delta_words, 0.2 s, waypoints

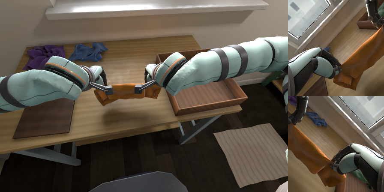R 33 369 294, -10 99 7, -16 -8 98, 0, tips 13 36 103, 18 47 104, 3 47 104. L -127 369 279, 8 99 9, 5 9 -99, 0, tips 13 -37 102, 18 -48 104, 4 -46 103. Base. Camera 491, 4 84 54, 100 -5 0

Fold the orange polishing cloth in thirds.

R left 1 up 19 away 6 ccw 2 open 1t500506498i500494498m500498499 L up 20 near 1 ccw 2t500495498i500505498m500500500 B500500500
